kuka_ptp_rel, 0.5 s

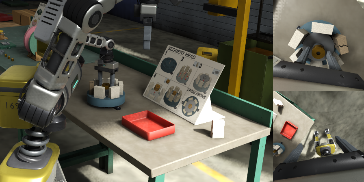R joints 157 -1 -119 63 -20 104 -126, 341 18 485, 0 0 -100, 0 -100 0, 110. L joints 63 116 -88 75 108 -72 -160, 135 703 95, 0 0 -100, -90 44 0, 56. Torso joints 431. Base. Camera 364 -1327 798, -4 94 -34, 100 5 4

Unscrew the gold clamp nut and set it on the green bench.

R: PTP_REL {A1 -0.03, A2 -0.07, A3 0.00, A4 -0.09, A5 0.00, A6 0.03, A7 -0.01}
L: PTP_REL {A1 0.02, A2 -0.21, A3 -0.26, A4 -0.22, A5 0.09, A6 0.22, A7 -0.10}
L: GRIP(30.0)
